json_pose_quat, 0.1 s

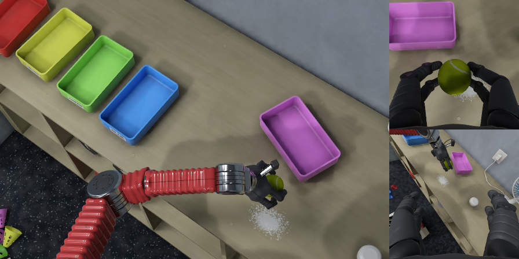R 450 -203 315, 60 48 -65, 76 -60 25, 126, tips 18 -74 147, 18 74 147, -18 74 147, -18 -74 147. L 681 64 101, 47 -24 -85, -46 -89 0, 47, tips 18 32 146, 18 -30 146, -18 -31 146, -18 32 146. Camera 143 -227 1755, 30 31 -90, 60 -79 -7
{"right": {"position": [0.450, -0.203, 0.315], "rotation": [0.071, -0.793, -0.440, -0.415], "gripper": 0.126, "thumb": [0.018, -0.074, 0.147], "index": [0.018, 0.074, 0.147], "middle": [-0.018, 0.074, 0.147], "ring": [-0.018, -0.074, 0.147]}, "left": {"position": [0.681, 0.064, 0.101], "rotation": [0.066, 0.935, -0.226, 0.266], "gripper": 0.047, "thumb": [0.018, 0.032, 0.146], "index": [0.018, -0.030, 0.146], "middle": [-0.018, -0.031, 0.146], "ring": [-0.018, 0.032, 0.146]}}

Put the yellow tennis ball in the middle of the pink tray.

{"left": {"position": [0.689, 0.065, 0.103], "rotation": [0.063, 0.933, -0.227, 0.271], "gripper": 0.032, "thumb": [0.018, 0.030, 0.145], "index": [0.018, -0.026, 0.145], "middle": [-0.018, -0.027, 0.145], "ring": [-0.018, 0.027, 0.145]}}
